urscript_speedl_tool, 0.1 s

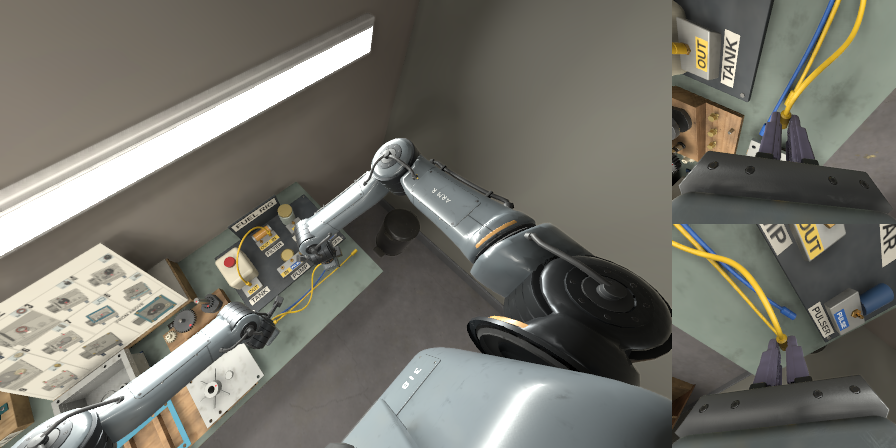R -10 836 234, 18 97 15, -31 -9 95, 13. L -241 852 -3, -18 98 4, 77 17 -61, 13. Base. Camera 919, 0 91 41, 100 0 0

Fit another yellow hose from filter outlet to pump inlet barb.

speedl(in_tool([0.122, 0.063, -0.045, -0.05, 0.61, 0.35]), a=5) # right
rq_move(255) # right
speedl(in_tool([0.110, -0.060, -0.012, 0.13, 0.55, -0.33]), a=5) # left
rq_move(255) # left
set_base([0.000, 0.000, 0.00])
